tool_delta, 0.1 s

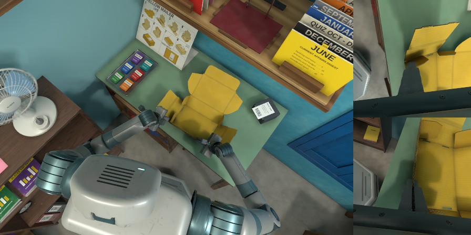R 129 1326 348, -40 81 43, 55 -16 82, 3. L -55 1264 460, 31 90 32, 49 -44 75, 0. Base. Camera 1369, 0 94 35, 100 0 0

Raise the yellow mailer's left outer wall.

R500510507508500509497 L490549502525500501500 B500500500
